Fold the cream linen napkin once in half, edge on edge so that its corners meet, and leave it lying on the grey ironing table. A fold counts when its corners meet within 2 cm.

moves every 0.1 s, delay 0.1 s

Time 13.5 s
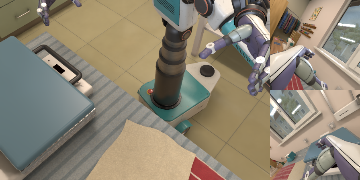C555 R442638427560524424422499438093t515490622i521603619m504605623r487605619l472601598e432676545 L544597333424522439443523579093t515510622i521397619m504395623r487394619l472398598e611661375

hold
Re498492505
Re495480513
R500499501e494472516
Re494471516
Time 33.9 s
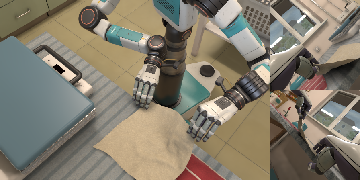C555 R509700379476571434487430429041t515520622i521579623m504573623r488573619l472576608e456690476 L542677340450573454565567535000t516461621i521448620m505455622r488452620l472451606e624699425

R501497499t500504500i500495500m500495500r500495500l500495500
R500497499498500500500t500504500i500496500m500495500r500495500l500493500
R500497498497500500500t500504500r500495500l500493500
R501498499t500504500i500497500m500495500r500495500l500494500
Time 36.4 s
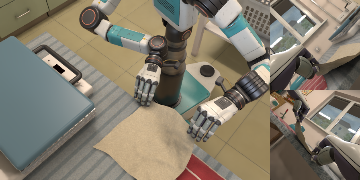C555 R510696378475566430489426434000t515543623i521558622m503551625r488548619l472550606e457690476 L542677340449573454565567535000t516461621i521448620m505455622r488452620l472451606e624699425

R500492500i500501500e502502500
R500484499501500499500i500499500e504503500 L500499501
R498477497503500499500i500495499e503497495
R494472494505500499500i500495499e497485489
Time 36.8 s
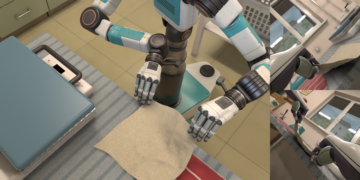C555 R510691377475568431488427433000t515542623i521557622m503550624r488548619l472550606e458689475 L542677340450573454565567535000t516461621i521448620m505455622r488452620l472451606e624698426

R491469491506500499500i500495499e492474484
R491472491505500499500i500495499e493474485
R494478492503500500500e494476488
R497487495i499495498e496483492
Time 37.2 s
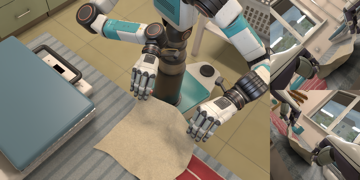C555 R507679374476573436487433427000t515542623i522555621m503550624r488548619l472550606e454679469 L541677340449573454565567535000t516461621i521448620m505455622r488452620l472451606e624698425

R500495499i499494498 L502500500
Ri499495499 L501500500
R500499500500500500500i500502501
Rt502516493i499496499m501494497
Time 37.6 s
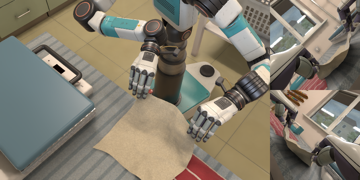C555 R506677373476574437487433427000t515541624i521554621m504550624r488548619l472550606e454677468 L542677340449573454565567535000t516461621i521448620m505455622r488452620l472451606e624698426

Rt504530483i499488495m501489494
Rt507541473i498480491m502486492
hold
hold
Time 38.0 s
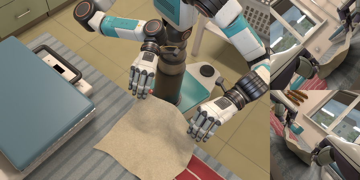C555 R506677373476574437487433427000t516544622i522555621m504549624r488548619l472550606e454677468 L542677340449573454565567535000t516461621i521448620m505455622r488452620l472451606e624698425

Rt505537474
Rt505535475
hold
hold
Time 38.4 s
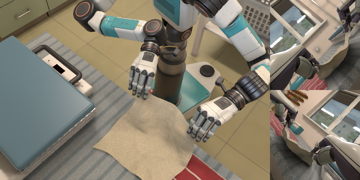C555 R506677373476574437487433427000t516549621i524557622m504546622r488548619l472550606e454677468 L542677340449573454565567535000t516461621i521448620m505455622r488452620l472451606e624698425

Rt506533477
hold
hold
hold
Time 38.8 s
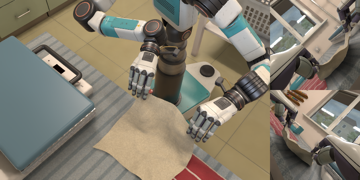C555 R506677373476574437487433427000t516549621i524557622m504546622r488548619l472550606e454677468 L542677340449573454565567534000t516461621i521448620m505455622r488452620l472451606e624698425

R500500500
hold
hold
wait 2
R499487501e494481495 L501487502
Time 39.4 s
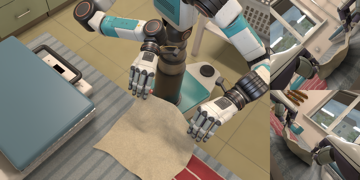C555 R506677373476574437487433427000t516549621i524557622m504546622r488548619l472550606e454677468 L542677340450573454565567535000t516461621i521448620m505455622r488452620l472451606e624698426

R498474503e487460490 L501473502
R497462503500499499500e483445490 L500462500501501500500
R495454501500498498500e484436493 L500454498503502501500
R496449501501498497500e486430498 L499449498504503501500
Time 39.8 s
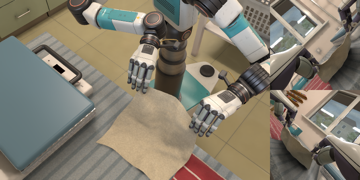C555 R505664373478574436487433427000t516549621i524557622m504546622r488548619l472550606e447655464 L542664340449573455566567535000t516461621i521448620m505455622r488452620l472451606e626692415

R497449502502498497500e490428503 L500449499504503500500
R497451502502498497500e494430508 L500451499504503500500
R496454502502498497500e496442512 L500455499503503500500
R498461502501498497500e499465509 L500462499503503500500
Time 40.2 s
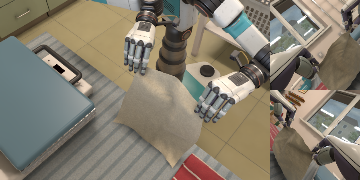C555 R503643374483576437487435425000t516549621i524557622m504546622r488548619l472550606e444625467 L542642340447576462567565536000t516461621i521448620m505455622r488452620l472451606e627679400

R499470501500498498500e499483506 L501470499503503501500
R498480499500498498500 L500480498503503502500
R497489498499498498500 L498490497503502502500
R496500495500499498500 L496500495502501500500
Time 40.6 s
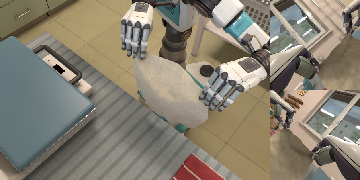C555 R503631374488577437487436424000t516549621i524557622m504546622r488548619l472550606e443621470 L542631339444577469568564536000t516461621i521448620m505455622r488452620l472451606e625673393

R493508492502500499500 L493508492
R490517489502500500500 L490516489501500498500e502497501
R488523486502500500500 L488523486501500498500e501498501
R485527483503500499500 L484527483501500497500e500497498
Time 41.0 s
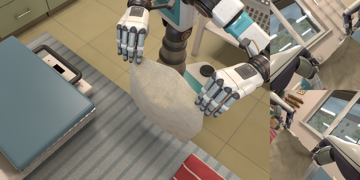C555 R499636370489578439486438423000t516549621i524557622m504546622r488548619l472550606e443625469 L538636335445578471569562537000t516461621i521448620m505455622r488452620l472451606e626672393

R482529480504500499500 L482529480502500496500e499494495
R480530478504500499500 L480530479502500496500e497491492
R480531478504500499500 L480531479502500496500e496490490
R480532477504500500500 L480532478502500496500e495489488
